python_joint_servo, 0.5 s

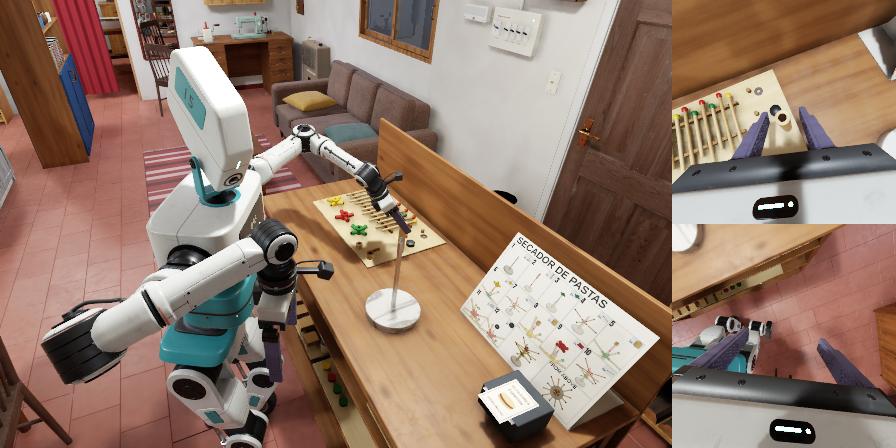R joints 0 116 31 122 -51 99 -137, 295 -327 290, 0 0 -100, 0 -100 0, 128. L joints 108 65 -112 109 63 -67 68, 570 374 130, 55 17 -82, 29 -96 -1, 56. Torso joints 378. Base. Camera 449 -853 949, -8 82 -56, 99 11 1
right.servo_j([-0.004, 2.028, 0.548, 2.126, -0.892, 1.733, -2.398])
right.gripper.move(0.128)
left.servo_j([1.878, 1.132, -1.947, 1.896, 1.093, -1.163, 1.182])
left.gripper.move(0.056)
torso.move(0.378)
base.move(0.000, 0.000, 0.000)

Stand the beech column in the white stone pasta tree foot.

left.servo_j([1.840, 1.128, -1.955, 1.877, 1.064, -1.120, 1.184])
left.gripper.move(0.016)
